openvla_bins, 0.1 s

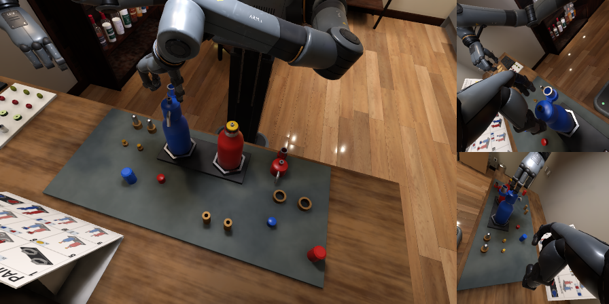R -462 -230 609, -5 56 83, 68 63 -38, 26, tips 17 17 108, 27 76 109, 6 44 75, -13 41 66. L -160 -161 592, -1 55 83, 83 48 -30, 68, tips 16 -4 123, 27 -89 124, 6 -89 125, -13 -41 66. Base. Camera 704, 4 -55 -83

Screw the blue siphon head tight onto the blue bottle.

128 128 128 128 128 128 70 128 128 128 128 128 129 128 128 129 128 128 128 128 128 128 128 128 128 182 128 128 128 128 128 128 128 128 128 128 128 128 128 128 128
